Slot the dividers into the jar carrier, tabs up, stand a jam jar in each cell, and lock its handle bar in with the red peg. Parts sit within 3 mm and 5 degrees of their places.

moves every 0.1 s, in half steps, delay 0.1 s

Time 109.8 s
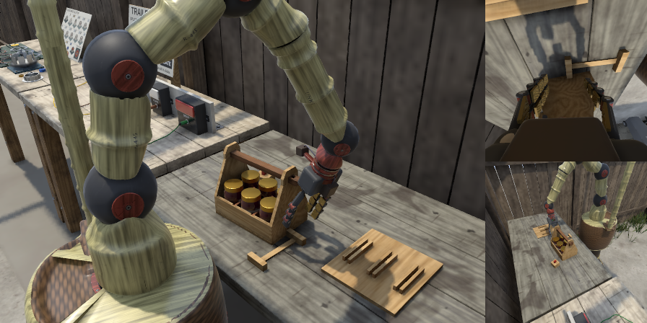C529 R530670486474593526420494440080e493521442

hold
R500498500
hold
hold
hold
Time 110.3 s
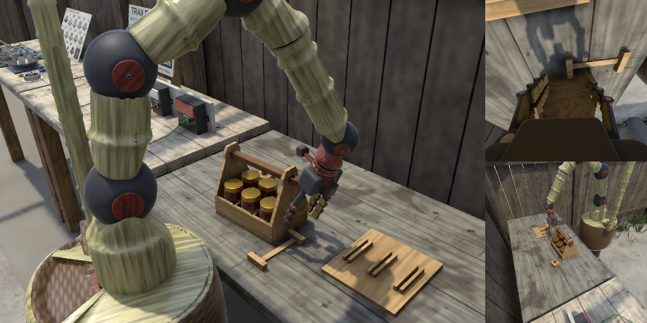C529 R531671486474593526420494440080e494522442

R491498504
R485498511502498500500
R482496514
R482496516502498499500
R476498523
R466498531
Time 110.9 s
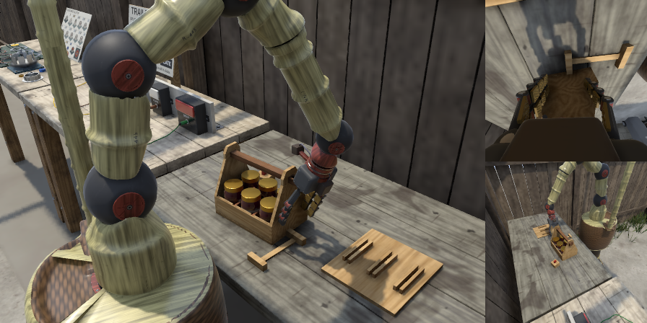C529 R528671489474593527421495439080e492521443

R455498540
R448498545
R448498545
R450498543
R452498544
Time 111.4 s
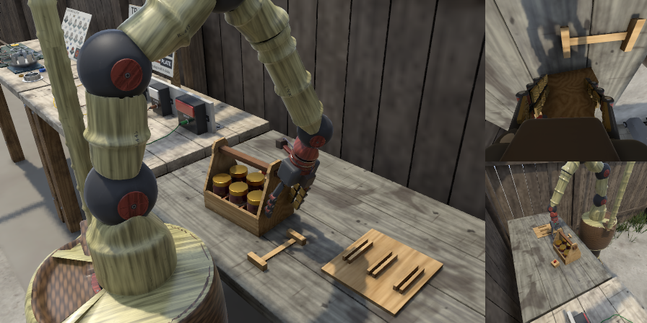C529 R518671499474593526421495439080e486520448

R452498544
R452498544
R450498543
R452498544
R452498544
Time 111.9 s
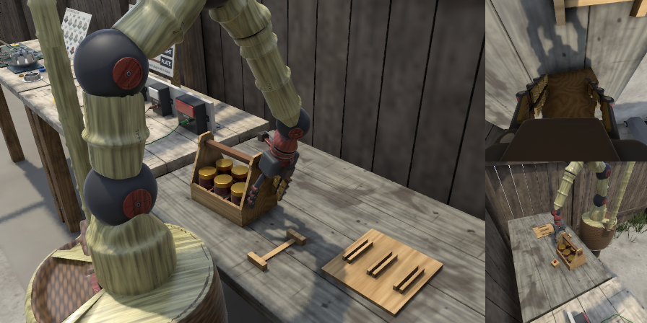C529 R506671511474593526421495439080e481519454

R452498544
R452498544
R455498540
R463498534
R477498519
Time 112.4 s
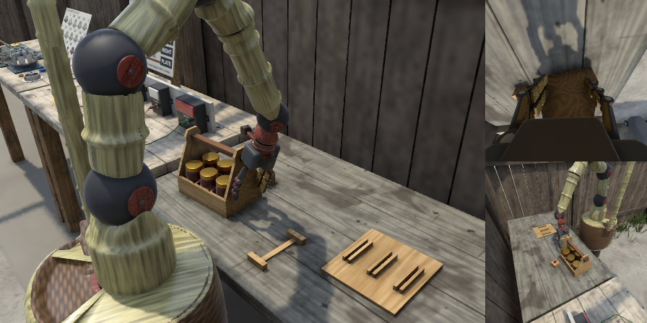C529 R494671523474593526421495439080e475519460

hold
R496498501
hold
R499498498
R510498486
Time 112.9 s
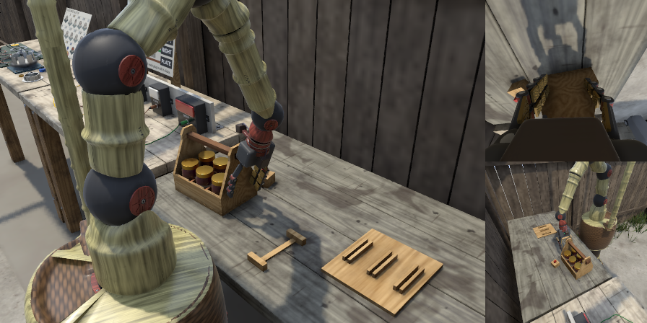C529 R493671524474593527421495439080e474520461

R527496476502498500500
R542490488504482493500
R549484510504464484500
R547484526505454481500
R542486531505448481500
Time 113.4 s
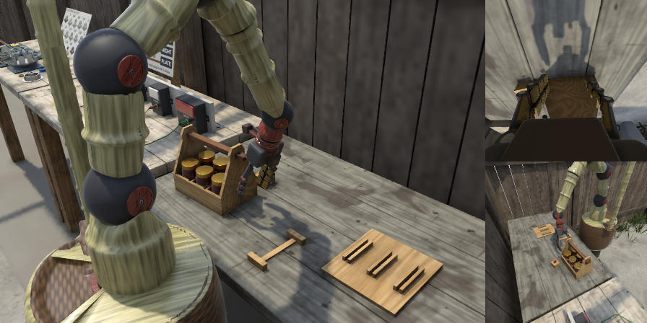C529 R500669523475593525430501429080e477520460

R538484530505446479500
R534484529503446480460
R530484528503448480460
R528486530502448482460
R521488532502446482500
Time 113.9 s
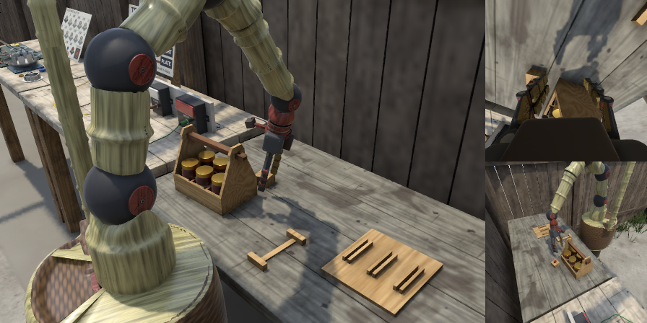C529 R511666531481597518473512405080e479522465

R518488535502446484460
R511488538500446484461
R507488539499446485500
R497490538497444487500
R490490541497444487500
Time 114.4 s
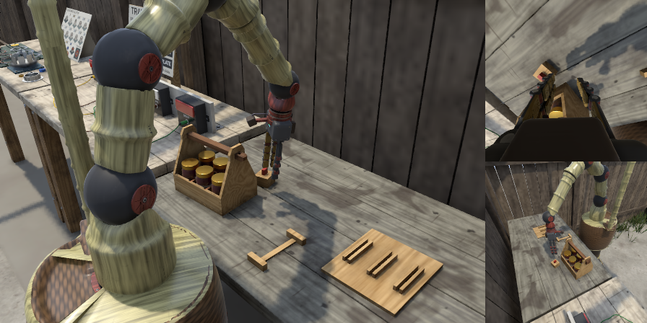C529 R515664542489599510525513404045e478525471

R484494541497446487500
R483496543497446489500
R481502543496446491500
R481506543496450491500
R486514532498462493500
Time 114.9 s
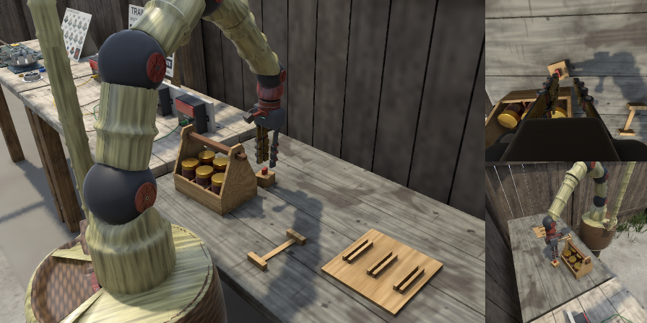C529 R511664555497600502573504432032e474530482

R491516518497474495500
R497510505499486498500
R499502498
R499496496502500500500
hold
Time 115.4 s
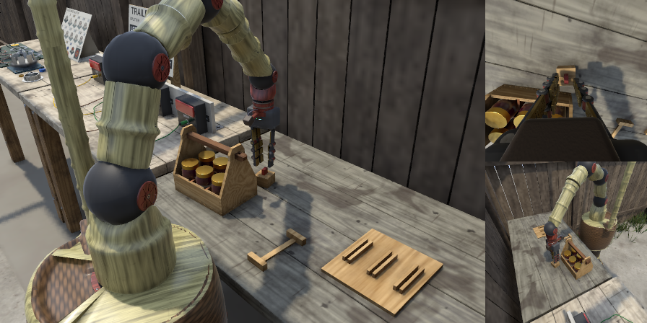C529 R510667559499600499584500445032e473532485

hold
hold
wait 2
R499494498
hold
hold
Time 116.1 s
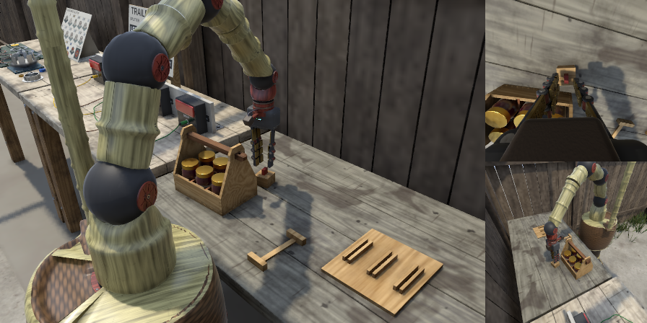C529 R510667559499600500583500445032e473532485

hold
R499508496
R499518496502500499468
R499524496
R500520498
R499510498
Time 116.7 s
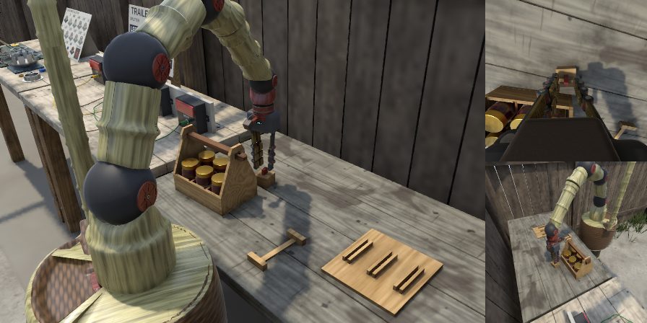C529 R510671559500600500583500445032e474534486

hold
R499496498
hold
hold
hold
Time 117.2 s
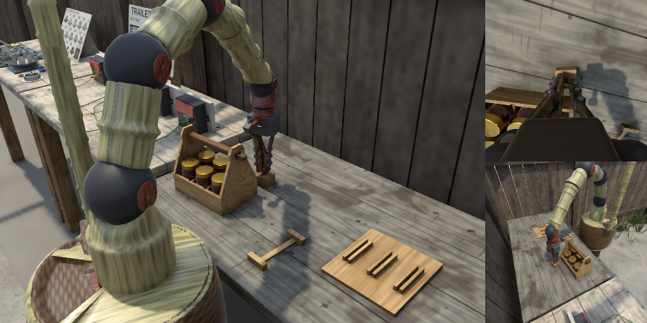C529 R510673559500600501583500445011e474535487

R500482498
R500466498
R499452498
R498448493
R501432486500502500500
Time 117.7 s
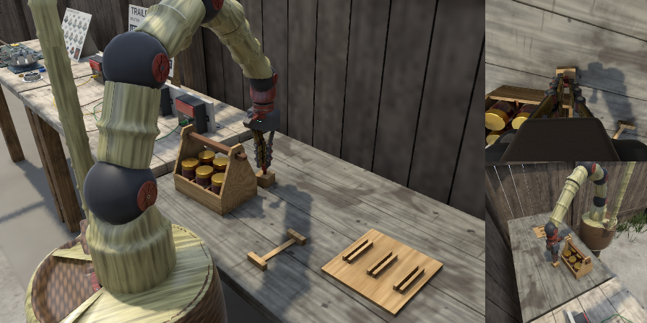C529 R510667559500600501583501445010e473532485

R506416477500506500500
R507398471500508500500
R505392464498510501500
R495394455498510501500
R481404444498512501500
